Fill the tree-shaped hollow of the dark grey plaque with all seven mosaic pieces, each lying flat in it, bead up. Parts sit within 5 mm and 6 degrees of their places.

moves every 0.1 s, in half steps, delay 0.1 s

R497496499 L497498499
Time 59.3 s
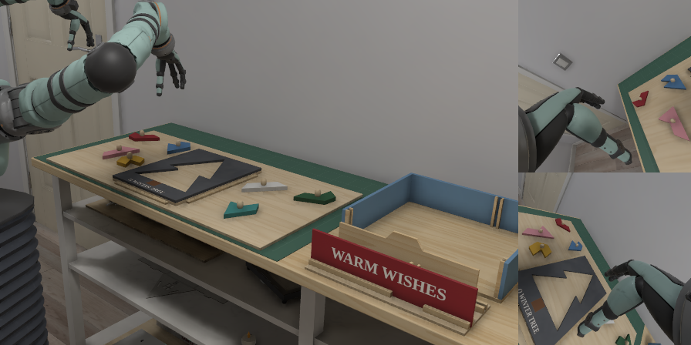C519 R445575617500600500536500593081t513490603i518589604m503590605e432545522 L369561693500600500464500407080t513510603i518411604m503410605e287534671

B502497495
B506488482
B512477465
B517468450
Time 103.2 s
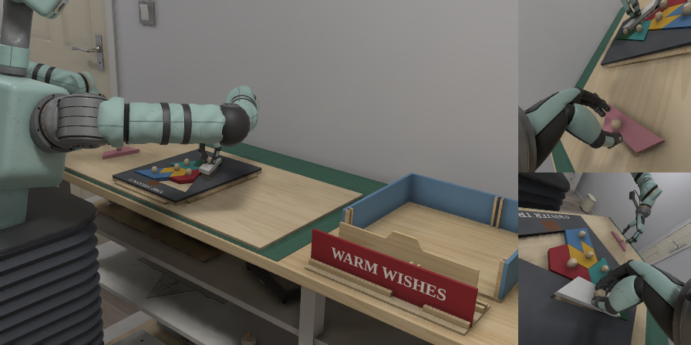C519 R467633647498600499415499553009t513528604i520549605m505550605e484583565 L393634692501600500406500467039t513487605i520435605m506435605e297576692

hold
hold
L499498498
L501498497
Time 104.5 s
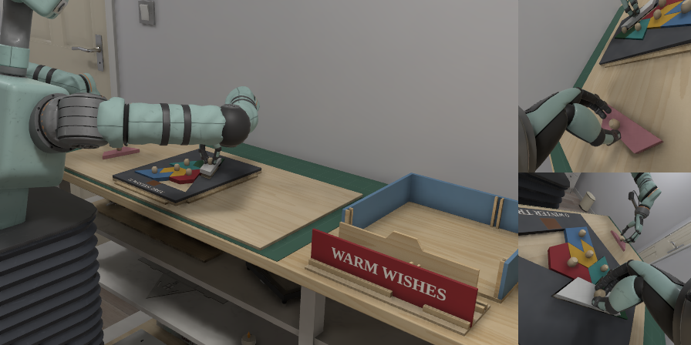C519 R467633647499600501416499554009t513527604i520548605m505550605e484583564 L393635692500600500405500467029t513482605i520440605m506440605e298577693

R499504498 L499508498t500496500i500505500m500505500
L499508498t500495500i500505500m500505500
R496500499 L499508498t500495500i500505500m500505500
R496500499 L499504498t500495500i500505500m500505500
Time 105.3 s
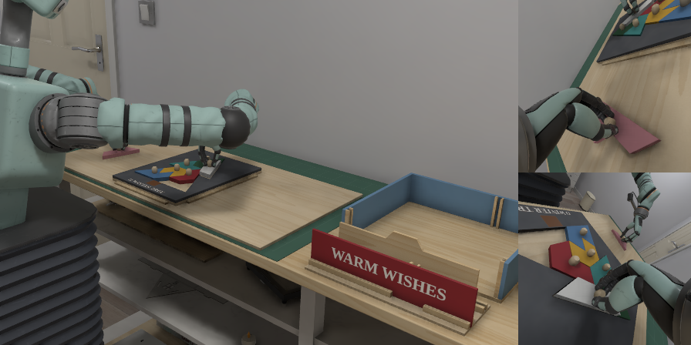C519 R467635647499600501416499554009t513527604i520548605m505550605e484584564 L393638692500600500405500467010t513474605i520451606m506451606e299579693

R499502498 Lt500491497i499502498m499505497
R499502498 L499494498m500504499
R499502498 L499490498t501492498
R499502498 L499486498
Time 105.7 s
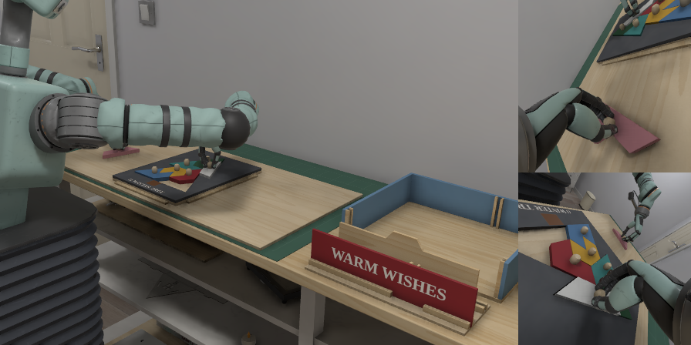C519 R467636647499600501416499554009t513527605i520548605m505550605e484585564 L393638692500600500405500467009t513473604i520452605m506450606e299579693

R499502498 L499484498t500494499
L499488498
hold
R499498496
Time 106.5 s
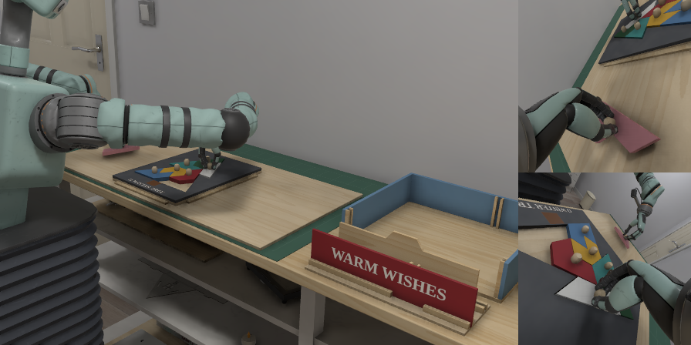C519 R467637647499600501416499554009t513527605i520548605m505550605e484586564 L393636692500600500405500467010t513473605i520451605m506450606e298577693

Ri500501500m500501500 L501460496
Rt500499500i500502500m500502500 L506450492500504500500
Rt500498500i500502500m500503500 L518460474500514500500
R499496498t500497500i500503500m500503500 L534474452499526498500
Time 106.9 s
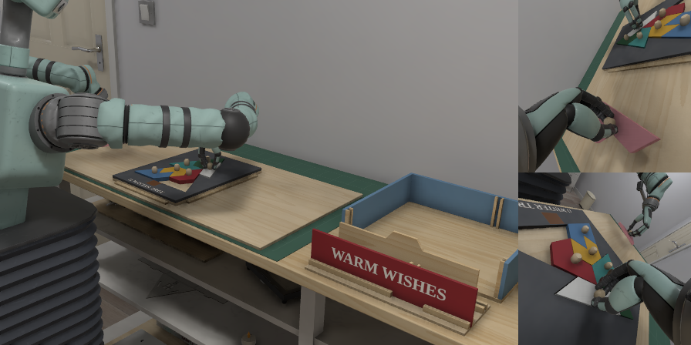C519 R467636647499600501416499554013t513526605i521550606m505551605e484585564 L394628690500600500405500470010t513473605i520451605m506450606e298574693

R499490498t500492500i500509500m500508500 L548486432501536497500
R499478498t500488500i500514500m500513500 L560494417502544499500e572518517
R504454492 L565498409502548499500e586520514
R512434485t500494500 L564498407501550497500t500493498i499502500m499505498
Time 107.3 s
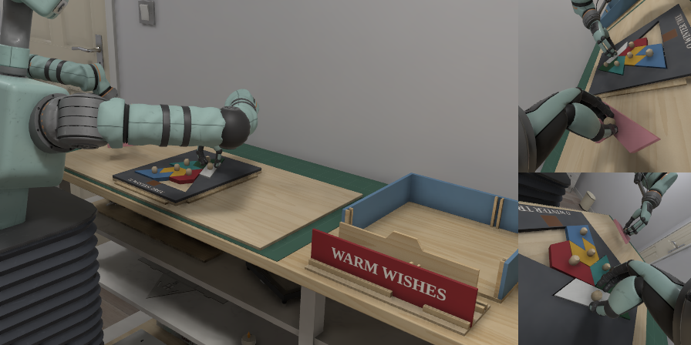C519 R467633647499600501416499554032t513517605i521561606m505562606e484584564 L406626675500600501400500499010t513473605i520451605m506450606e309576695

R532426470 L564496407501550497500t500492498
R549428453i499501500 L565496409501550497500t500491497i499503499m499506497
R564450437 L565496409501550497500
R574472429498498501500e505480456 L565496409501550497500i500504499
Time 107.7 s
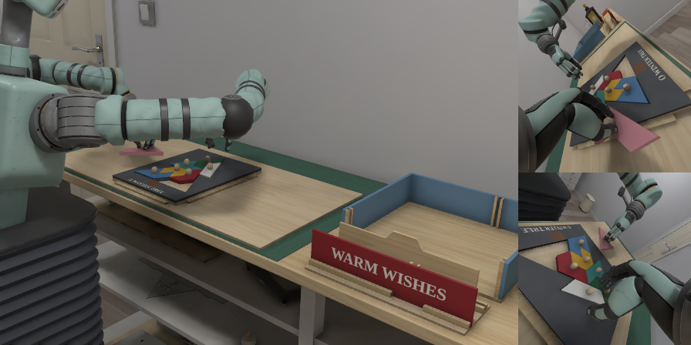C519 R476619640499600502416499554040t512513605i520565606m505566605e486577558 L420626655502600502407501536009t513473605i520451605m505451606e330580696

R579488425e504484458 L565496409501548497500
R580494427497500499500t500501500 L563498409502548499500
R578498427 L561498410502548499500
R576498428 L560496413503546497500
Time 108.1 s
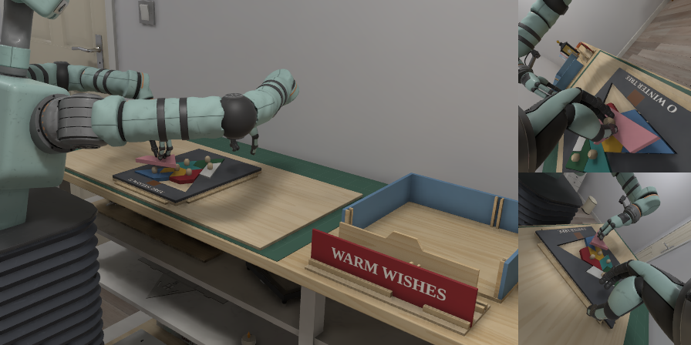C519 R494617624499600501416499554040t513513605i520565606m505566605e487573547 L435626635503600502427500568009t513473604i520452605m505451605e353584690

R574496429 L550496427501540497500
R569496433e499516492 L537500444501530497500
R553496447e501526502 L521514469501518497500
R534498464e501524508 L507526489
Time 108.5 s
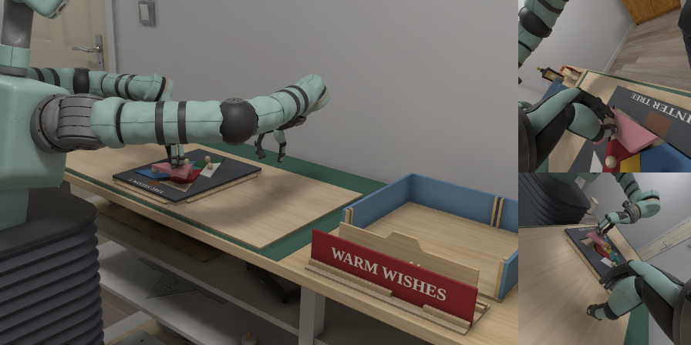C519 R510617608499600501416499554040t513513605i520565606m505566605e487574541 L446627621504600503448500586009t513473604i520452605m505451605e371586679

R515498484e499516509 L497524499499502498500t500493498i499502499m500505498
L496518499t500494498m500504498
R497498499
hold
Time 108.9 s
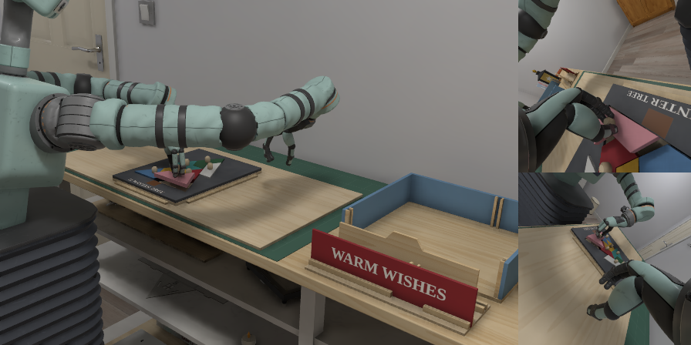C519 R514617605499600500416499554040t513513605i520565606m505566605e487577541 L447632620505600503450500587009t513473604i520452605m505451605e372590677

hold
R496496499
L496498501
hold
L496496501
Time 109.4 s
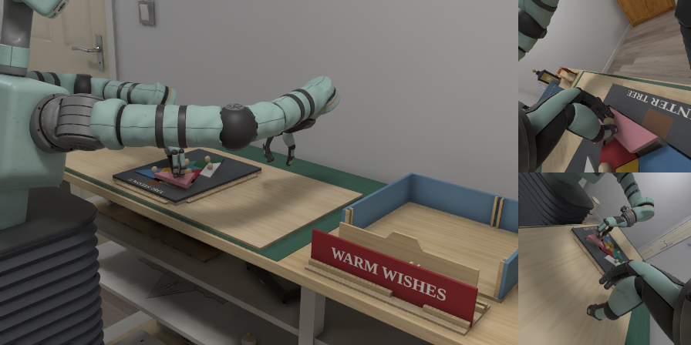C519 R514617605499600500416499554040t513513605i520565606m505566605e487577541 L447632620505600503450500587009t513473604i520452605m505451605e372590677

R494494500 L494496502
hold
hold
hold
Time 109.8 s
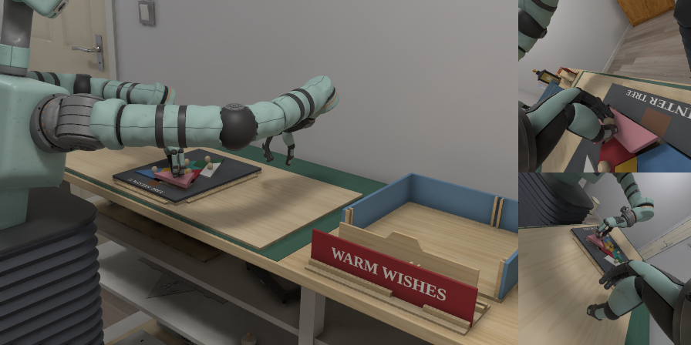C519 R514617605499600500416499554040t513513605i520565606m505566605e487577541 L446632620505600503450500587009t513473604i520452605m505451605e371590677

L498498501498502501500
L496498501493504505500
L496498501493504505500t499494499m500504499
L496502501497504503500
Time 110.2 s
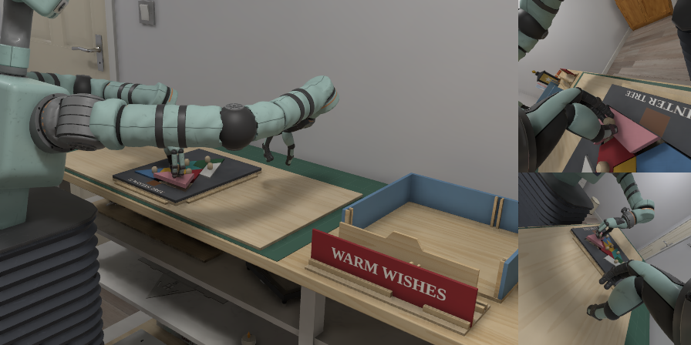C519 R514617605499600500416499554040t513513605i520565606m505566605e487577541 L446633621503600500451502587009t513473604i520452605m505451605e372591677

L497504499
L497504499
L498502501
L497500503
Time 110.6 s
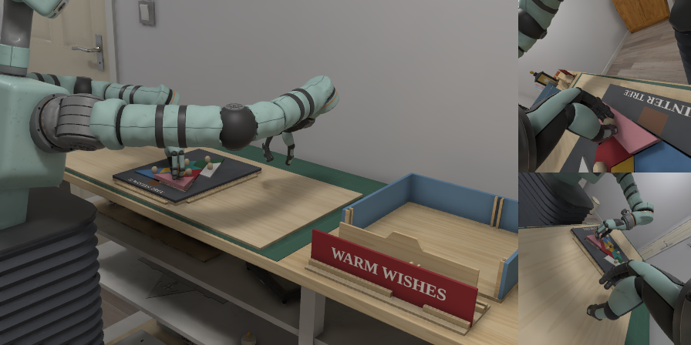C519 R514617605499600500416499554040t513513605i520565606m505566605e487577541 L446634621502600499453502588009t512473605i520452605m505451606e372592676

hold
L496498501
L498500501
L497504499
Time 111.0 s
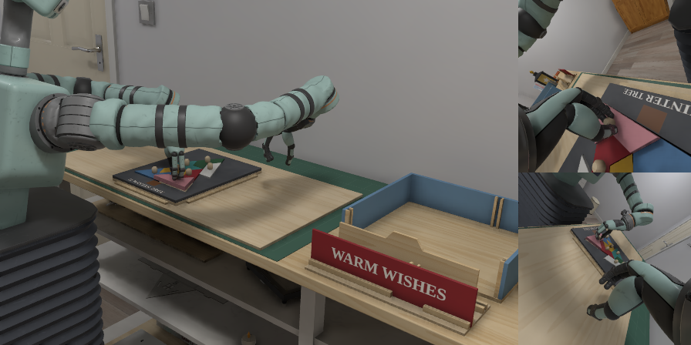C519 R514617605499600500416499554040t513513605i520565606m505566605e487577541 L446634621502600499453502588009t512473605i520452605m505451606e372592676

L497506499
L497506499
L497504499
L496502499
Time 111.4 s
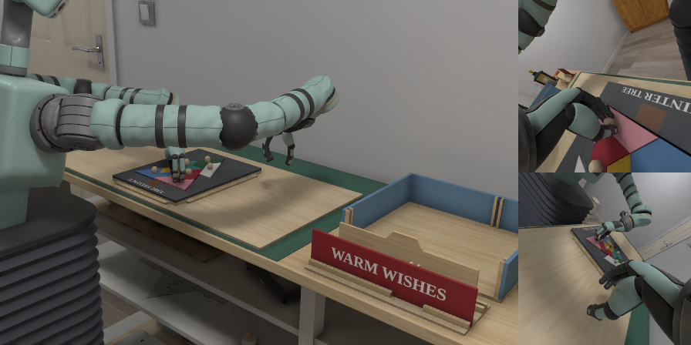C519 R514617605499600500416499554040t513513605i520565606m505566605e487577541 L446636621502600499453502588009t512473605i520452605m505451606e372594676

hold
Lt500493498m500505498
Lt500492498i499503499
Lt500491497m500506497
hold
Lt500495499i500502500m500503499
L497498499t500499500i500501500m500501500
Lt500501500i500499500m500499500
Lt500502500i500498500m500498500
Lt500502500i500497500m500498500
Lt500503500i500497500m500497500
L496494499t500509500i500491500m500490500
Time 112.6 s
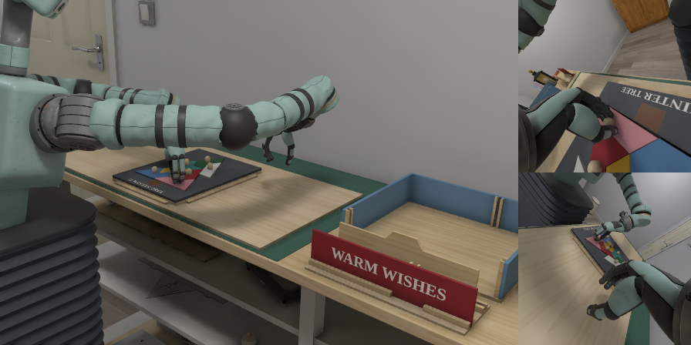C519 R514617605499600500416499554040t513513605i520565606m505566605e487577541 L446637621502600499453502588013t512475604i520450605m506449606e372594676

L496486499t500516500i500487500m500486500
L496468501t500512500i500488500m500489499
R496496499 L494446506t500505500
L485428518
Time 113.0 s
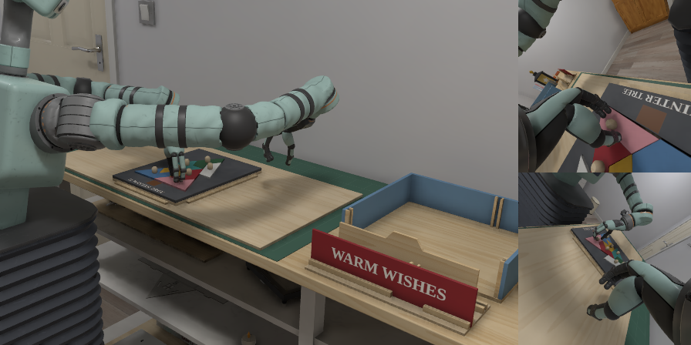C519 R514617605499600500416499554040t513513605i520565606m505566605e487577541 L446634621502600499453502588037t512487605i520438606m506436606e372592676

L472420535
L461420552t500499500
R496496501499500498500 L453426564
L448440568501500502500
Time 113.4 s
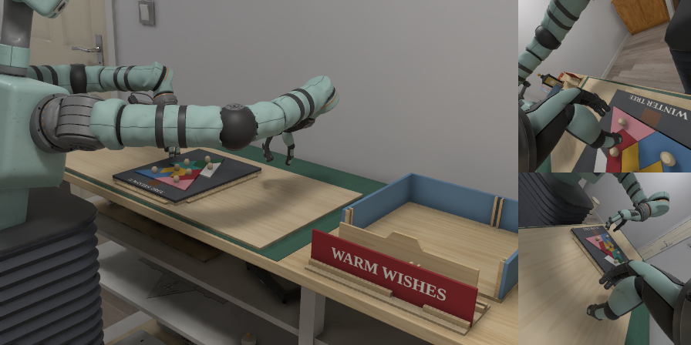C519 R514617605499600500416499554040t513513605i520565606m505566605e487577541 L441618628502600499452502588040t512488605i520435605m506434605e366583682

L446466570
L447486572
L447494572
L446498570501500504500
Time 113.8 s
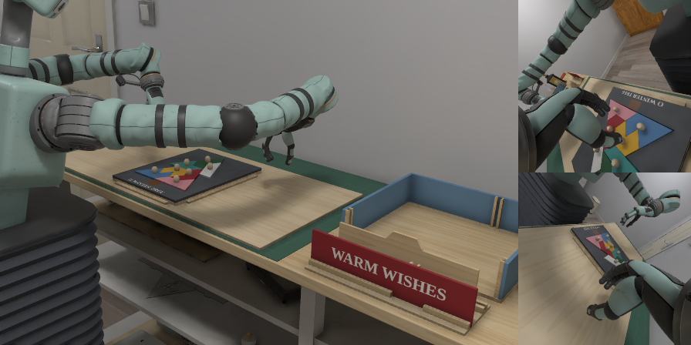C519 R514617605500600500416500554040t513513605i520565606m505566605e487577541 L430609643502600499452502588040t512487605i520435605m506434605e353578690

L450498569
L456498560
L467498544
L478498527
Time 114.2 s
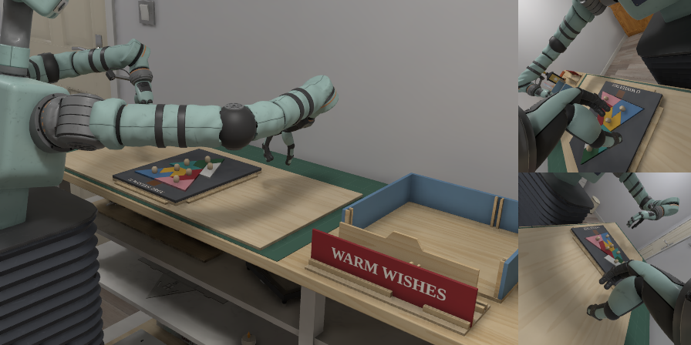C519 R514617605500600500416500554040t513513605i520565606m505566605e487577541 L420609658501600500452501588040t512487605i520435605m506434605e341578694

L488498513
hold
hold
hold
L497498499
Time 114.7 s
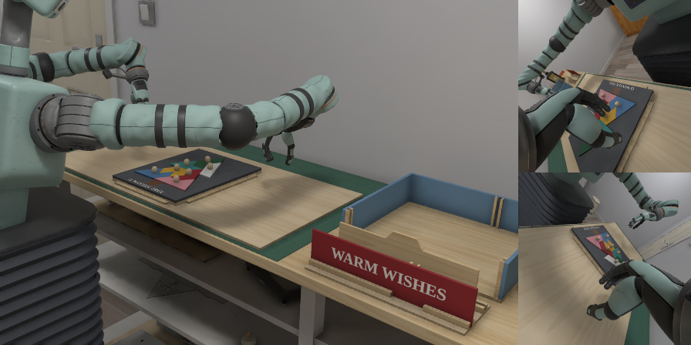C519 R514617605500600500416500554040t513513605i520565606m505566605e487577541 L417609662500600500452500588040t512487605i520435605m506434605e338578695

hold
L499498496
hold
hold
hold
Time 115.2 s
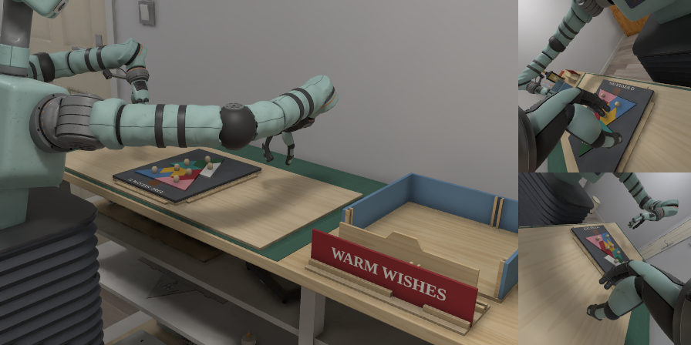C519 R514617605500600500416500554040t513513605i520565606m505566605e487577541 L417609661500600500452500588040t512487605i520435605m506434605e338578695

hold
hold
hold
hold
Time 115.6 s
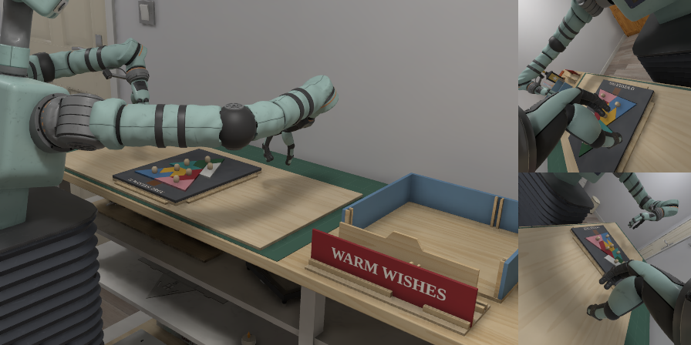C519 R514617605500600500416500554040t513513605i520565606m505566605e487577541 L417609661500600500452500588040t512487605i520435605m506434605e338578695

hold
hold
hold
hold
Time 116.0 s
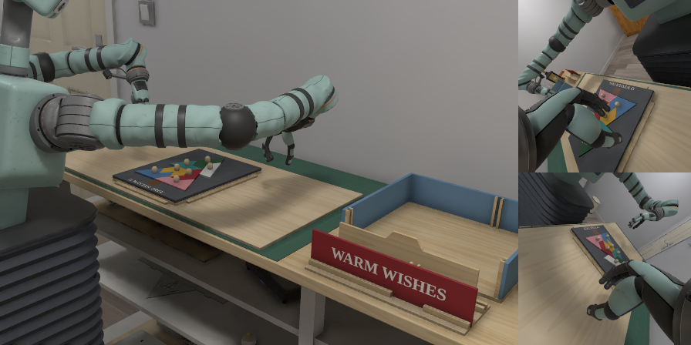C519 R514617605500600500416500554040t513513605i520565606m505566605e487577541 L417609661500600500452500588040t512487605i520435605m506434605e338578695

done
